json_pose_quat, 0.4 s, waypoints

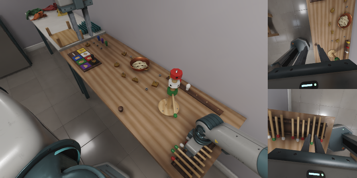R 432 -403 94, 0 1 -100, -94 34 0, 18. L 520 209 498, 0 0 -100, 95 -31 0, 44. Base. Camera 113 -325 803, 56 38 -74, 52 -85 -5
{"right": {"position": [0.432, -0.403, 0.094], "rotation": [0.002, -0.574, 0.819, 0.002], "gripper": 0.018}, "left": {"position": [0.520, 0.209, 0.498], "rotation": [0.000, 0.808, 0.589, -0.002], "gripper": 0.044}, "base": [0.000, 0.000, 0.000]}

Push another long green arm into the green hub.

{"right": {"position": [0.428, -0.411, 0.026], "rotation": [0.000, -0.586, 0.810, 0.003]}, "left": {"position": [0.521, 0.210, 0.498], "rotation": [0.001, 0.808, 0.589, -0.002]}}
